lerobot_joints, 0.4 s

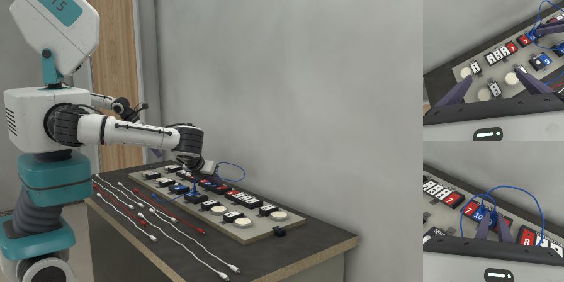R joints 79 29 -104 92 27 -42 74, 643 -50 56, 72 30 -63, 38 -92 0, 21. L joints 108 66 -116 114 75 -47 32, 542 259 143, 53 -23 -82, -39 -92 0, 128. Torso joints 356. Base. Camera -234 -1322 554, 55 81 -21, 82 -56 -3
{"right_j1.pos": 78.7, "right_j2.pos": 29.4, "right_j3.pos": -103.9, "right_j4.pos": 91.8, "right_j5.pos": 27.0, "right_j6.pos": -42.1, "right_j7.pos": 74.1, "right_grip.pos": 16, "left_j1.pos": 107.9, "left_j2.pos": 65.8, "left_j3.pos": -116.1, "left_j4.pos": 114.2, "left_j5.pos": 74.9, "left_j6.pos": -46.9, "left_j7.pos": 32.0, "left_grip.pos": 100, "t1.pos": 355.5, "forward.pos": 0.0, "left.pos": 0.0, "turn_left.pos": 0.0}

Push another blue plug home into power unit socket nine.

{"right_j1.pos": 78.8, "right_j2.pos": 29.3, "right_j3.pos": -104.0, "right_j4.pos": 91.8, "right_j5.pos": 27.5, "right_j6.pos": -42.1, "right_j7.pos": 73.9, "right_grip.pos": 20, "left_j1.pos": 107.9, "left_j2.pos": 65.8, "left_j3.pos": -116.1, "left_j4.pos": 114.2, "left_j5.pos": 74.9, "left_j6.pos": -46.9, "left_j7.pos": 32.0, "left_grip.pos": 100, "t1.pos": 355.5, "forward.pos": 0.0, "left.pos": 0.0, "turn_left.pos": 0.0}
